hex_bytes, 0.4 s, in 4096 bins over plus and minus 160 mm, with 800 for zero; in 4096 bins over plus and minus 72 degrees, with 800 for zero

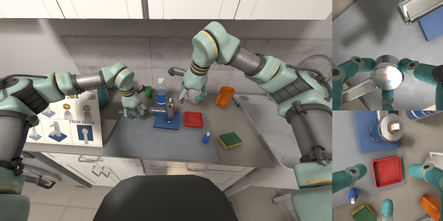R 98 291 417, -8 94 33, 68 -19 71, 66, tips 0 -41 146, 36 21 147, -36 21 147. L -161 422 437, 4 99 14, 99 -2 -13, 38, tips 0 27 146, 24 -15 146, -24 -13 146. Base. Head -1 42. Camera 530, 0 68 74, 100 0 0

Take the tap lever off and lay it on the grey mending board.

9F172C8FC80C8288078798008008008008008008008008007A1776A8080B781801D5A800800800800800800800800800800800800800800
